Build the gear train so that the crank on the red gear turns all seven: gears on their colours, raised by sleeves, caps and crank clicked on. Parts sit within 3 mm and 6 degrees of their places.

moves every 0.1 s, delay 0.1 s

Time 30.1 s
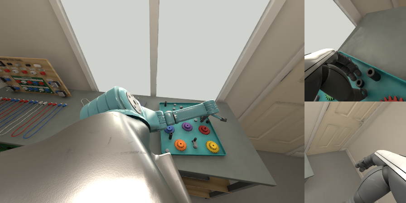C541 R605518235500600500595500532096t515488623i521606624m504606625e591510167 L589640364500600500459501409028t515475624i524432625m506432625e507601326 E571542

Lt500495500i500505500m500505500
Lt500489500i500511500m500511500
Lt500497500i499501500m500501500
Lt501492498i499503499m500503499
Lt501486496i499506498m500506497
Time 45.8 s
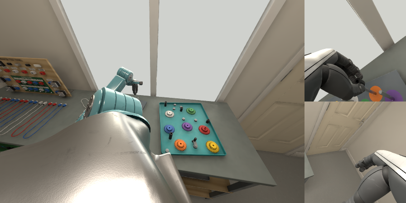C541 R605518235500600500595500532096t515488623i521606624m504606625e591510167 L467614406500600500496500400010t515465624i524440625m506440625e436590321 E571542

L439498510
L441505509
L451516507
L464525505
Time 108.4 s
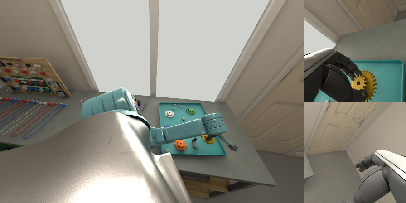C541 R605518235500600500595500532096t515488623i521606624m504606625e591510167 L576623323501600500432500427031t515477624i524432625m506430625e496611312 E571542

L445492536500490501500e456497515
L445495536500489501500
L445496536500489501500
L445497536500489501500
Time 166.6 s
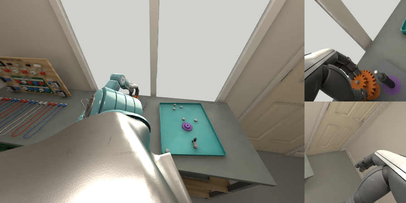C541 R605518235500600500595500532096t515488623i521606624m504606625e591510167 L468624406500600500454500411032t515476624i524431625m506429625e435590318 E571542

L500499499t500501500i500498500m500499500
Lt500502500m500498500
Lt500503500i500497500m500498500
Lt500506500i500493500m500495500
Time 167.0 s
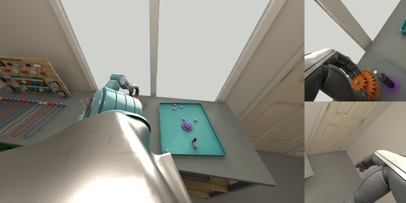C541 R605518235500600500595500532096t515488623i521606624m504606625e591510167 L468624406500600500454500411036t515478624i524428626m506426625e435590318 E571542

Li500494500m500495500
L500500501m500497500
Lm500500499
Lm500501500
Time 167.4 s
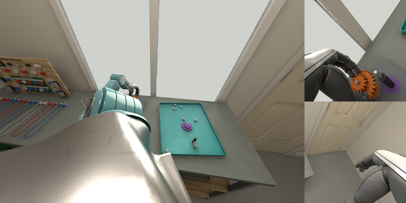C541 R605518235500600500595500532096t515488623i521606624m504606625e591510167 L468624406500600500454500411047t515483624i524422626m506421625e435590318 E571542

L500499500t500501500
L501494499
L503487498
L513482492
L524482485500501501500t500501501m500499500
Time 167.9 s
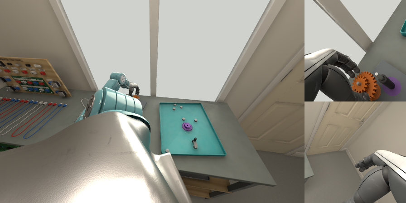C541 R605518235500600500595500532096t515488623i521606624m504606625e591510167 L469620405501600500454500411047t515484624i524422626m506422625e434589319 E571542

L538490476
L547499470500501500500t500501500
L552505467
L552507468500501500500
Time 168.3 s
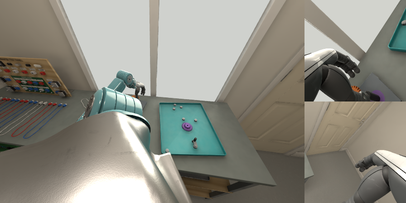C541 R605518235500600500595500532096t515488623i521606624m504606625e591510167 L486617395499600500453500412049t515485625i524422626m506421625e437593317 E571542

L552508468499502500500
L552508467
L553508467500502499500
L553508468
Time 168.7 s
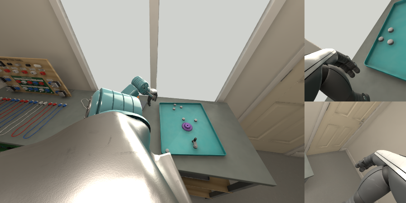C541 R605518235500600500595500532096t515488623i521606624m504606625e591510167 L505620382499600500451499413049t515485624i524422626m506421625e442597317 E571542

L552508468500501500500
L552507468500502500500
L552507467
L552508467
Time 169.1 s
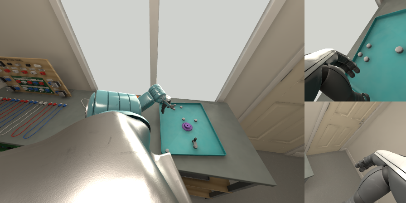C541 R605518235500600500595500532096t515488623i521606624m504606625e591510167 L528624369499600501449500414049t515485624i524422626m506421625e453602320 E571542

L552509467499501500500
L551509468499502500500
L546512471
L538516476
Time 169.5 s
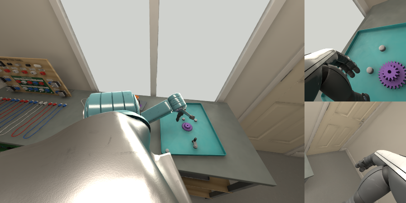C541 R605518235500600500595500532096t515488623i521606624m504606625e591510167 L549627355499600500448500415049t515485624i524422626m506421625e471608321 E571542

L523517484
L510515493
L503509499500501499500
L500504500
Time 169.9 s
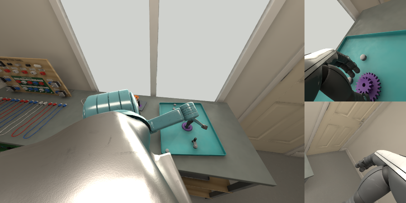C541 R605518235500600500595500532096t515488623i521606624m504606625e591510167 L560634348499600500448500415049t515485624i524422626m506421625e479610317 E571542

hold
hold
L500500500500502500500
L500501500500505500500
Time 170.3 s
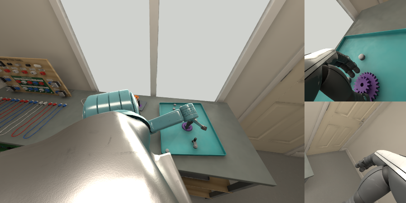C541 R605518235500600500595500532096t515488623i521606624m504606625e591510167 L560635348500600500447500415049t515485624i524422626m506421625e479610317 E571542

L500503500500508500500
L499505500500509500500
L499507501500507500500
L500509500
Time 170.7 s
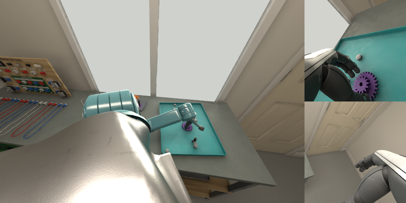C541 R605518235500600500595500532096t515488623i521606624m504606625e591510167 L560636348499600500439500421049t515485624i524422626m506421625e476609319 E571542

L500507500
hold
hold
Lt500497500i500503500m500503500
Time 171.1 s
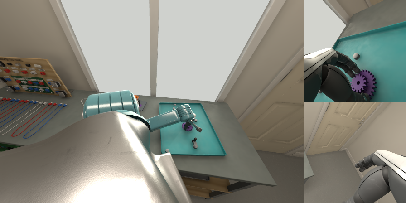C541 R605518235500600500595500532096t515488623i521606624m504606625e591510167 L560638348500600500437500423049t515485624i524422626m506421625e475609319 E571542

Lt500491500i500509500m500508500
Lt500488500i500512500m500512500
Lt500489500i500508500m500511500
Lt500502500i500503500m500501500
Lt501495499i499502499m500502499
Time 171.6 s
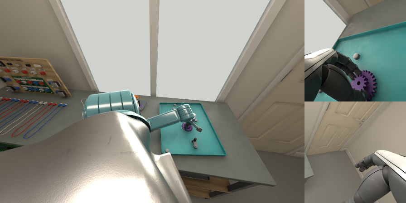C541 R605518235500600500595500532096t515488623i521606624m504606625e591510167 L560638348500600500437500423033t515478625i524431626m506430626e475609319 E571542

Lt501489497i499505498m500504497
Lt502483496i499507498m500507497
hold
Li499508498m500508498
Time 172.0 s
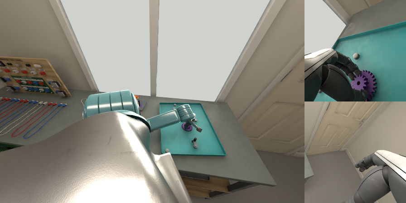C541 R605518235500600500595500532096t515488623i521606624m504606625e591510167 L560638348500600500437500423031t515477624i525431625m506431625e475609319 E571542

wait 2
L499493501
L496486503
L485478510
L471475517
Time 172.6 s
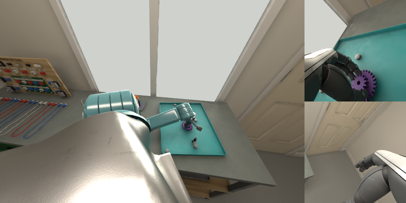C541 R605518235500600500595500532096t515488623i521606624m504606625e591510167 L559635349500600500437500423031t515477624i525432625m506431625e474608321 E571542

L458476524
L451481528500499500500
L448484530
L447485531
